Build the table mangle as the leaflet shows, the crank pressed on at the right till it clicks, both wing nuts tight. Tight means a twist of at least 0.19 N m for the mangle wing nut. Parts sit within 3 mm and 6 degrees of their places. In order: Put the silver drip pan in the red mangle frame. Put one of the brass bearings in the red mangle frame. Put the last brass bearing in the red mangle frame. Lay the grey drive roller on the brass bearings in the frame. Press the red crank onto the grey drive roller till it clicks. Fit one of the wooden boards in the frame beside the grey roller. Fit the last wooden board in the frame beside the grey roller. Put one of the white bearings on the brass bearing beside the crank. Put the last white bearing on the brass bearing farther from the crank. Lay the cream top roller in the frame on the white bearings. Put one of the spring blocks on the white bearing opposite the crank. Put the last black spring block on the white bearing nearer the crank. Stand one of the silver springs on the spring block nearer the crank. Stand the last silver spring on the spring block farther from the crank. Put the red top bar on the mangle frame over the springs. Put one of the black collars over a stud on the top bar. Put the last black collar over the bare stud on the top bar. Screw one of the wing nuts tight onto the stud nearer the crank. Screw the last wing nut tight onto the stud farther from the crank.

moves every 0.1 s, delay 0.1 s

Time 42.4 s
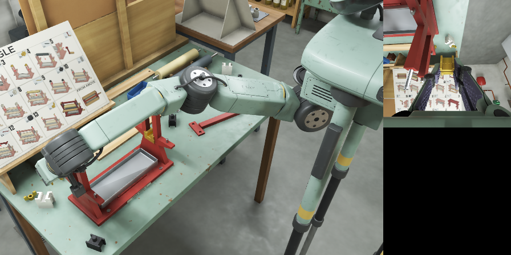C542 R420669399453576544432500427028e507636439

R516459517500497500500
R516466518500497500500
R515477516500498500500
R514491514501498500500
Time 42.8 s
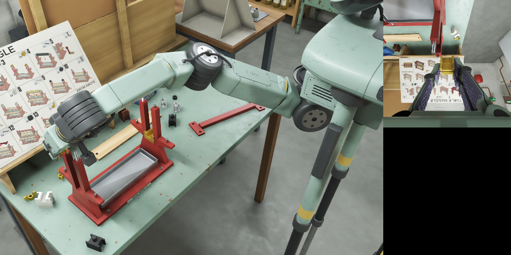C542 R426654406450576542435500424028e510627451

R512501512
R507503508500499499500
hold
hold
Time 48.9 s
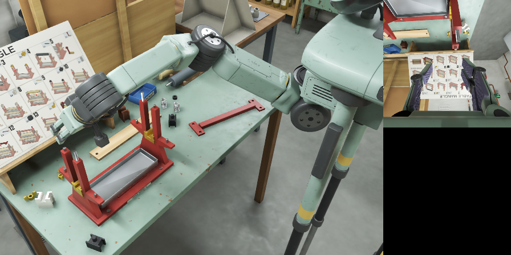C542 R431653421452576545430498429065e512623466

R510513552495512497500
R511515552495512497500
R511515554495512497500
R511514552495512497500e509508538
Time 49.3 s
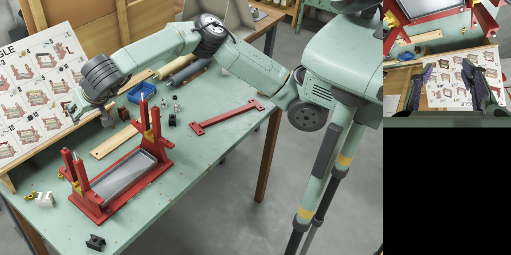C542 R435659443463580547419496442065e515624483

R511514553494512497500
R510515552494512496500
R510515553495513496500
R511515552495512497500
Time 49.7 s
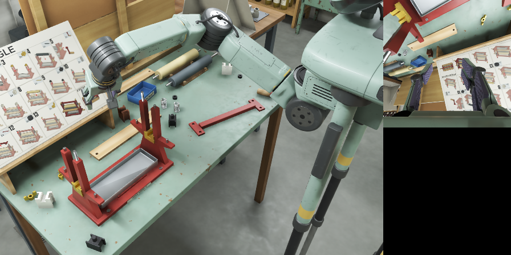C542 R439665465475586545409496458065e520628499

R511514552495512497500
R511514553495512497500
R511515552495512497500
R511514553495512497500
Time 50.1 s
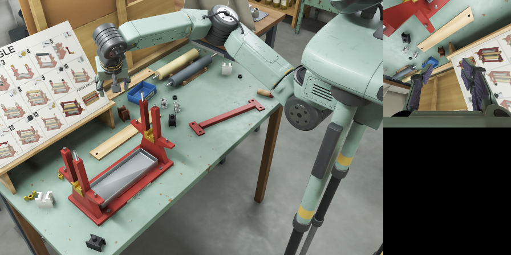C542 R444671488486590542403497474065e527631511

R512514553495512498500
R515515551494512498500
R519516548494512499500
R522516546495512500500e525514527
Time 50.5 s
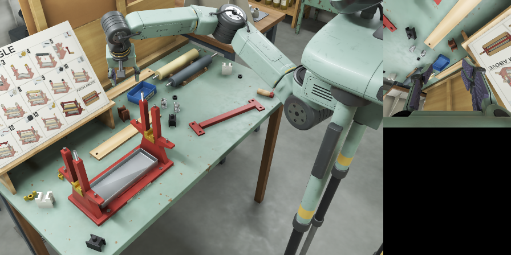C542 R450678509496593535400498492065e535635522

R526517545495512501500
R528518543495512501500
R530518544494512501500
R530518543494511502500
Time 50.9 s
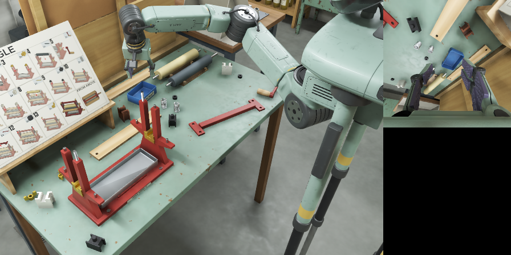C542 R461685528500596528401497510065e547641533

R529517543494512502500
R529517542495512501500
R529518543495512501500
R530519543495512502500
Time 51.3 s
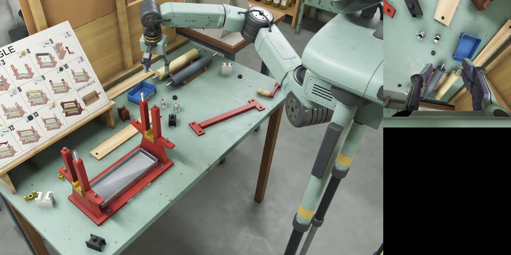C542 R473693547502598520404496528065e561646541

R530518543494511502500
R530518544494511502500
R529517544495512501500
R529517543495512501500e520516506
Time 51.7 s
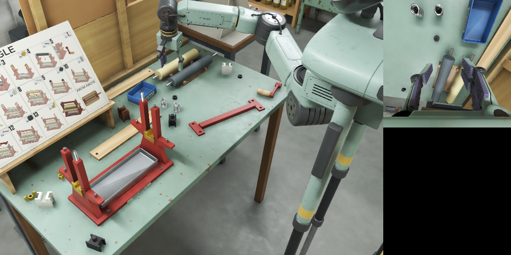C542 R485700566502599511410497544065e573652545

R529517543495512502500
R529518542495511502500
R526516538495510502500
R523514533496509501500
